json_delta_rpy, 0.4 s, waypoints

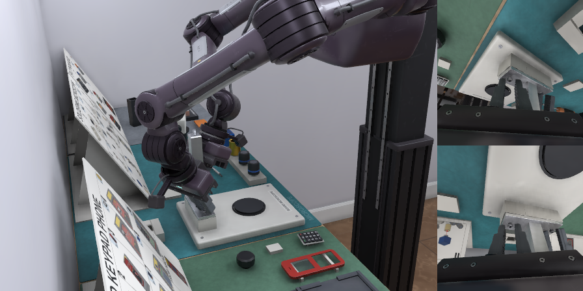R 453 9 73, 47 18 -87, -36 93 0, 16. L 448 92 73, -42 -27 -87, 54 -84 0, 16. Base. Camera 686 957 595, -28 -88 -39, -95 32 -4

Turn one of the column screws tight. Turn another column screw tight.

{"right": {"position": {"x": -1.8, "y": 1.4, "z": 1.2}, "rotation": {"roll": 0.2, "pitch": 0.3, "yaw": 49.1}}, "left": {"position": {"x": 1.3, "y": 0.5, "z": 0.6}, "rotation": {"roll": 0.2, "pitch": 0.0, "yaw": 49.1}}, "base": {"forward": -0.1, "left": 0.0, "turn_left": 0.0}}
